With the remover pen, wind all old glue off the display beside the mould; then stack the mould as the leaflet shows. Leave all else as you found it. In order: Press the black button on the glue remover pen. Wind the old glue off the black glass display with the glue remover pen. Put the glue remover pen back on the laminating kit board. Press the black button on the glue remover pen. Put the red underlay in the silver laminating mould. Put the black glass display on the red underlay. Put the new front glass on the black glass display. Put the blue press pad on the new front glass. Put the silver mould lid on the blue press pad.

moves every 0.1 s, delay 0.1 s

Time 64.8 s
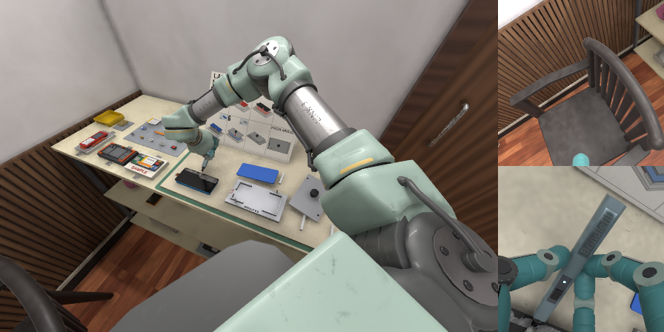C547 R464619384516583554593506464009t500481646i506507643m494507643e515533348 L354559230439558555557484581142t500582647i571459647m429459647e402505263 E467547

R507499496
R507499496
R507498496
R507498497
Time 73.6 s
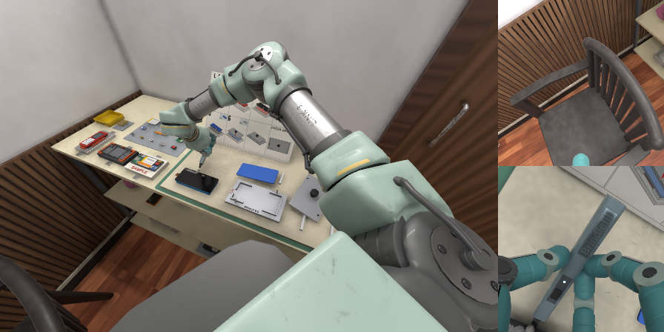C547 R459619389516583554593505464009t500481646i506507643m494507643e511535347 L354559230439558555557484581142t500582647i571459647m429459647e402505263 E467547

R494498502
R495498501
R495498501
R495499502
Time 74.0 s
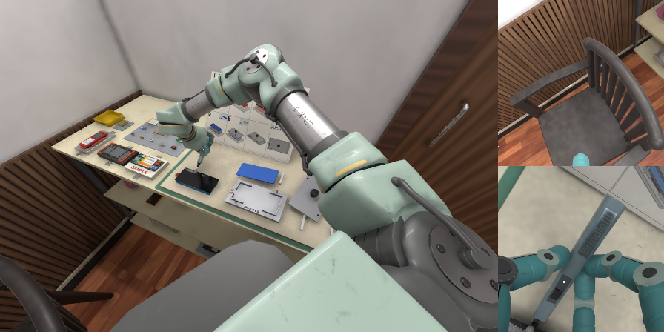C547 R457619390516583554593505464009t500481646i506507643m494507643e509536347 L354559230439558555557484581142t500582647i571459647m429459647e402505263 E467547

R495499502
R495499502
R495498502
R495498502
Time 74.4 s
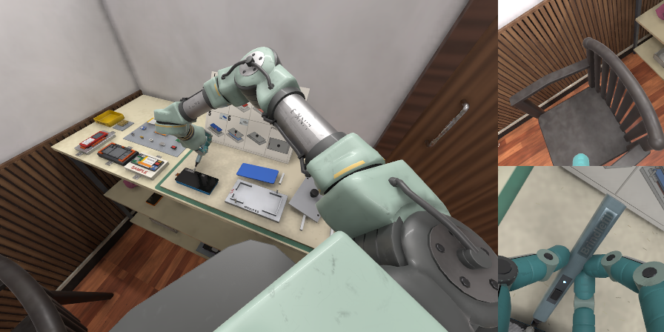C547 R455619391516583554593505464009t500481646i506507643m494507643e507537346 L354559230439558555557484581142t500582647i571459647m429459647e402505263 E467547

R495498502
R495499502
R495499502
R495499502
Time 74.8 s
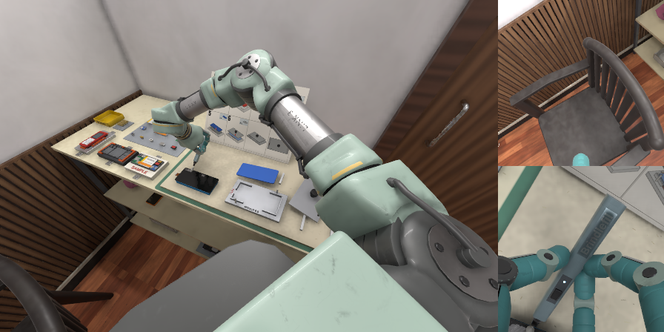C547 R453619392516583554593505464009t500481646i506507643m494507643e505538345 L354559230439558555557484581142t500582647i571459647m429459647e402505263 E467547

R495498502
R496498502
R496498502
R495498502
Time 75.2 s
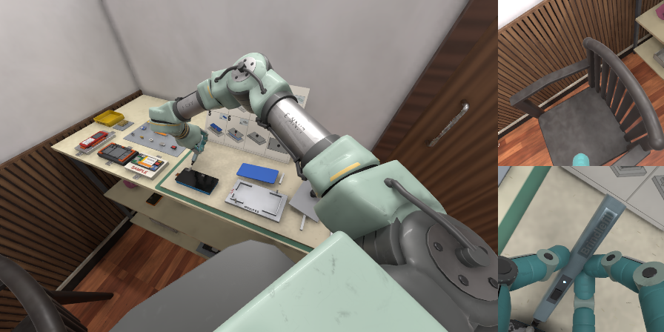C547 R451619393516583554593505464009t500481646i506507643m494507643e503539344 L354559230439558555557484581142t500582647i571459647m429459647e402505263 E467547

R495498502
R495498501
R495499502
R495499502
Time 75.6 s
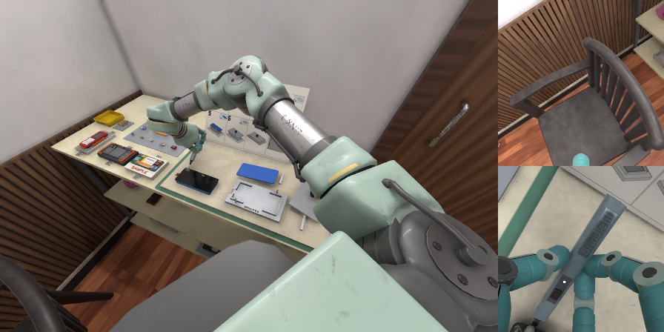C547 R449619393516583554593505464009t500481646i506507643m494507643e501540343 L354559230439558555557484581142t500582647i571459647m429459647e402505263 E467547

R495499502
R495499501
R495498501
R496497501
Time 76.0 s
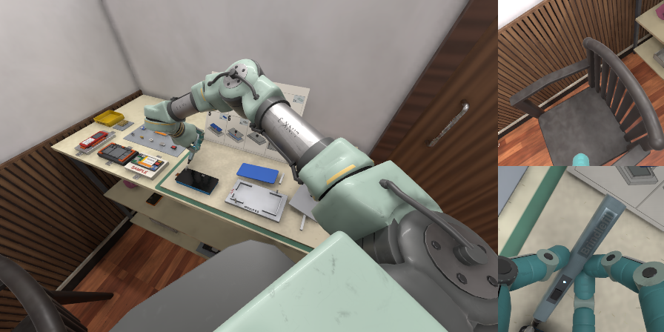C547 R447619394516583554593505464009t500481646i506507643m494507643e499542342 L354559230439558555557484581142t500582647i571459647m429459647e402505263 E467547

R498493501
R499487500
R501480500
R501477500
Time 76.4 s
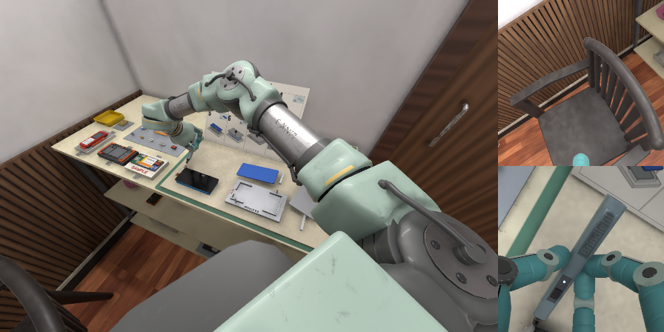C547 R446617395516583554593505464009t500481646i506507643m494507644e499540342 L354559230439558555557484581142t500582647i571459647m429459647e402505263 E467547

R502482499
hold
hold
hold
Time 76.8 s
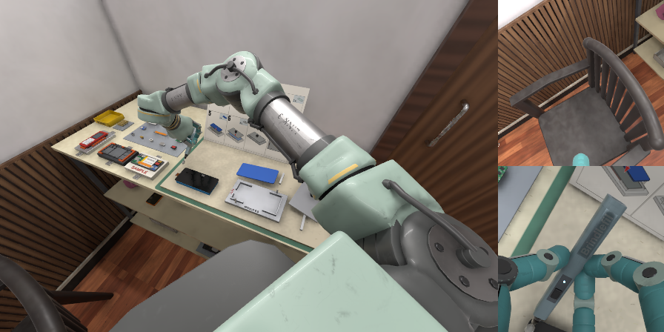C547 R445612395516583554593505464009t500481646i506507643m494507644e499537342 L354559230439558555557484581142t500582647i571459647m429459647e402505263 E467547

hold
hold
hold
R503498499
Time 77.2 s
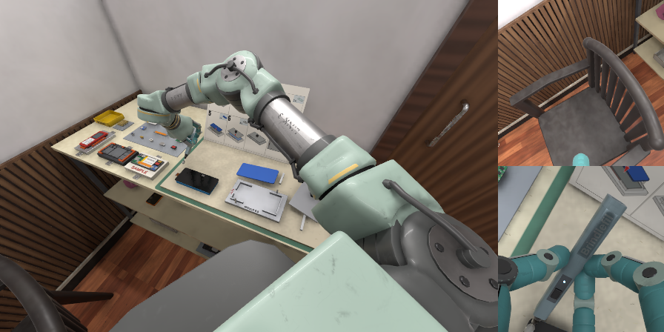C547 R446612395516583554593505464009t500481646i506507643m494507644e499537342 L354559230439558555557484581142t500582647i571459647m429459647e402505263 E467547

hold
hold
hold
hold
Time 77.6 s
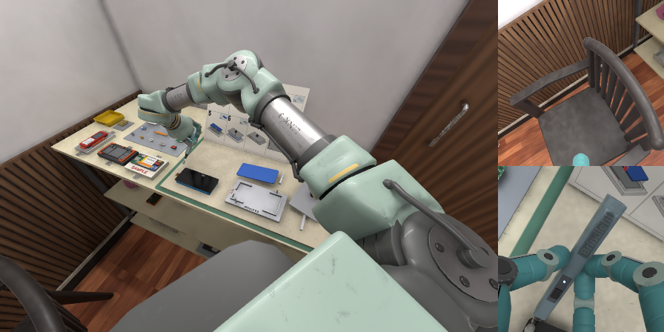C547 R446612395516583554593505464009t500481646i506507643m494507644e499537342 L354559230439558555557484581142t500582647i571459647m429459647e402505263 E467547

hold
hold
hold
hold
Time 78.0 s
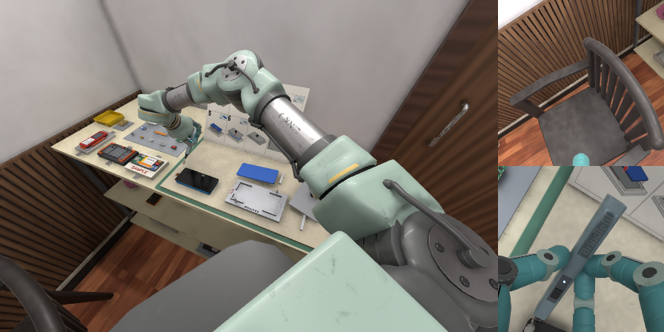C547 R446612395516583554593505464009t500481646i506507643m494507644e499537342 L354559230439558555557484581142t500582647i571459647m429459647e402505263 E467547

hold
hold
hold
hold
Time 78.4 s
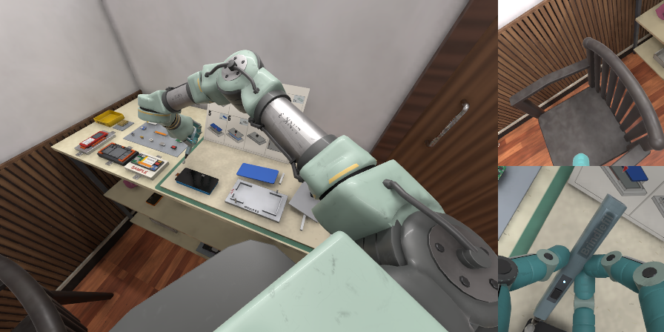C547 R446612395516583554593505464009t500481646i506507643m494507644e499537342 L354559230439558555557484581142t500582647i571459647m429459647e402505263 E467547

hold
hold
hold
hold
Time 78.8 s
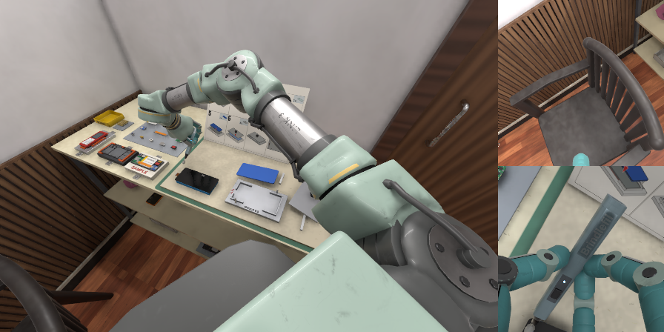C547 R446612395516583554593505464009t500481646i506507643m494507644e499537342 L354559230439558555557484581142t500582647i571459647m429459647e402505263 E467547

hold
hold
hold
hold
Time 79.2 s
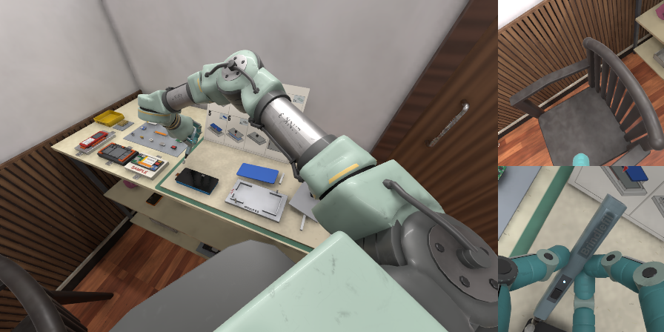C547 R446612395516583554593505464009t500481646i506507643m494507644e499537342 L354559230439558555557484581142t500582647i571459647m429459647e402505263 E467547

hold
R510501496
R518503492
R527505489501500500500
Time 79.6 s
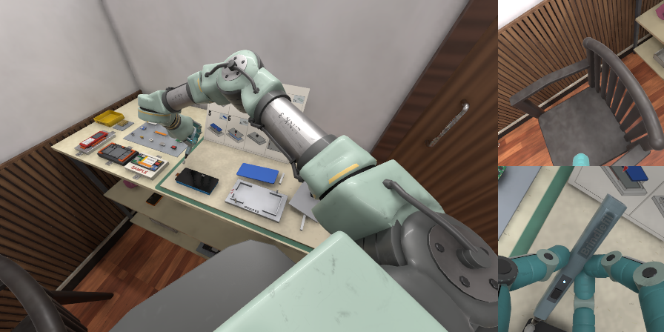C547 R447612394516583554593505464009t500481646i506507643m494507644e502536343 L354559230439558555557484581142t500582647i571459647m429459647e402505263 E467547

R530506487
R531507486
R531507486
R528507487501500500500
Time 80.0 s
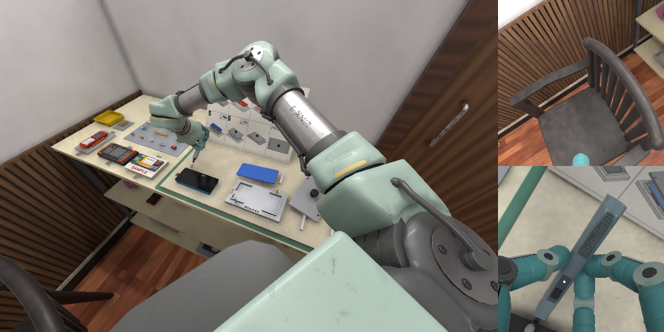C547 R456615390516582555593506464009t500481646i506507643m494507644e510533346 L354559230439558555557484581142t500582647i571459647m429459647e402505263 E467547

R525507489
R518508492
R511508495
R506505497
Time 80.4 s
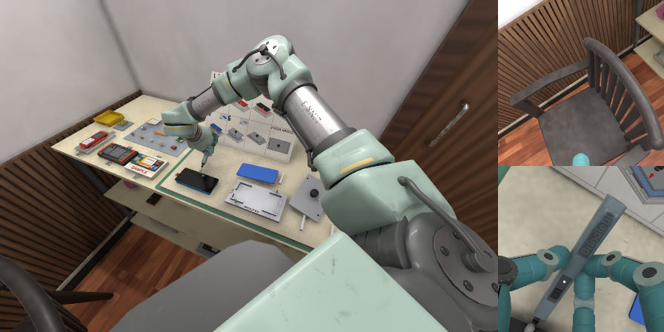C547 R463618387516582556593506464009t500481646i506507643m494507644e515533348 L354559230439558555557484581142t500582647i571459647m429459647e402505263 E467547

R505502497
R505500497
R506499497
R506499497
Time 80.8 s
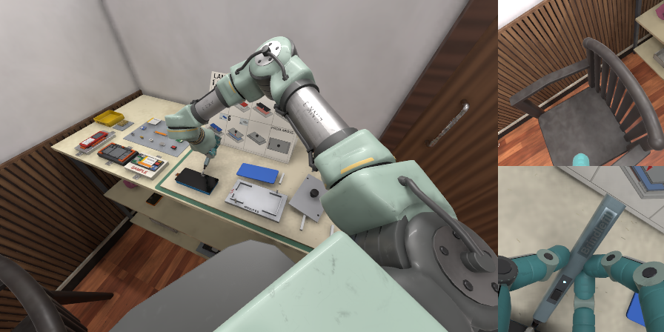C547 R465619387516582555593506464009t500481646i506507643m494507643e516533348 L354559230439558555557484581142t500582647i571459647m429459647e402505263 E467547

R506498497
R506498497
R506498497
R506498497
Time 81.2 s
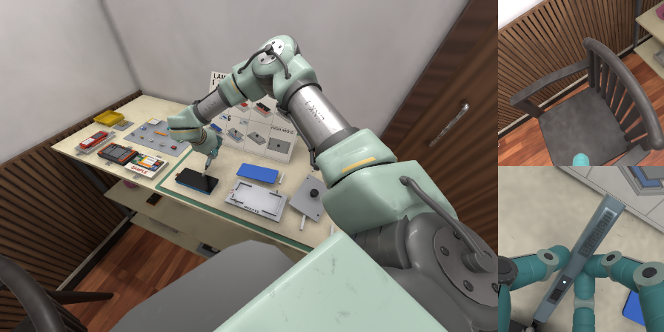C547 R467619386516582555593506464009t500481646i506507643m494507643e517533349 L354559230439558555557484581142t500582647i571459647m429459647e402505263 E467547

R506498497
R504493498
R503488499
R501481499
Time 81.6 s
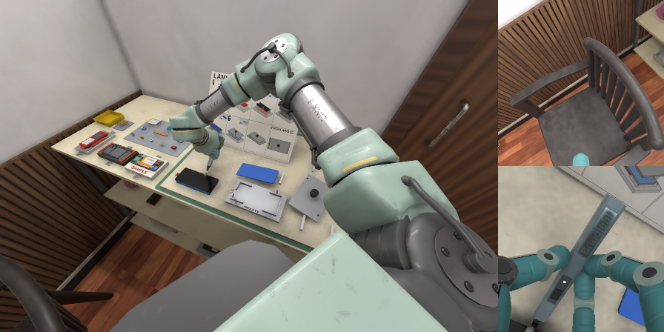C547 R468618385516582555593506464009t500481646i506507643m494507644e518531349 L354559230439558555557484581142t500582647i571459647m429459647e402505263 E467547

R501478499
R501482499
hold
hold
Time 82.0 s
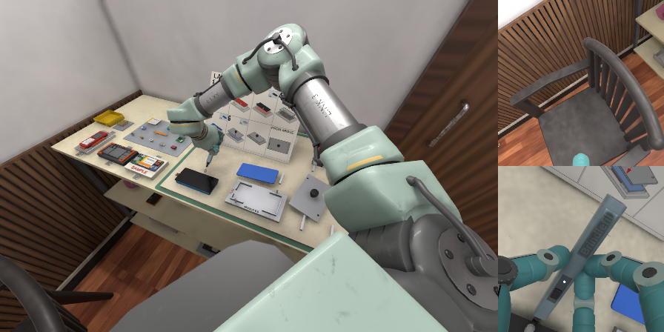C547 R468612385516582555593506464009t500481646i506507643m494507644e520528348 L354559230439558555557484581142t500582647i571459647m429459647e402505263 E467547

R501498499
hold
hold
hold
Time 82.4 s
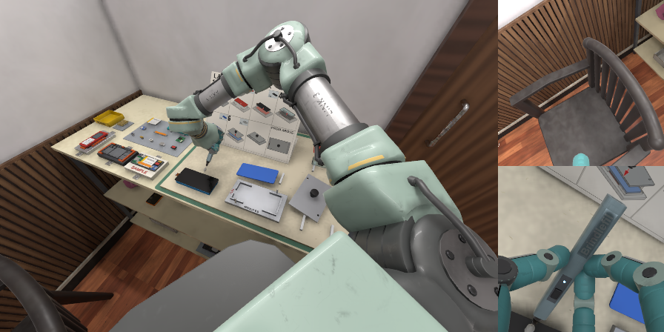C547 R468612385516582555593506464009t500481646i506507643m494507644e520527348 L354559230439558555557484581142t500582647i571459647m429459647e402506263 E467547

hold
R500498499
hold
hold
